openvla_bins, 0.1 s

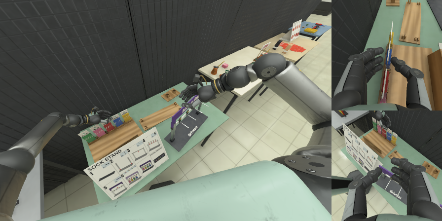R 93 -46 541, -71 30 64, 12 -84 53, 21, tips 0 -20 145, 23 18 147, 0 18 146, -23 18 147. L -433 51 849, 52 -4 85, 68 62 -39, 17, tips 0 18 145, 23 -16 146, 0 -16 146, -23 -16 146. Base. Head -12 51. Camera 875, 0 -62 -78

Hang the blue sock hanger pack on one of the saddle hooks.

128 128 128 128 128 128 43 128 128 128 128 128 128 128 128 128 128 128 128 130 128 132 128 128 128 33 128 128 128 128 128 128 128 128 128 128 128 128 128 128 128 128 128
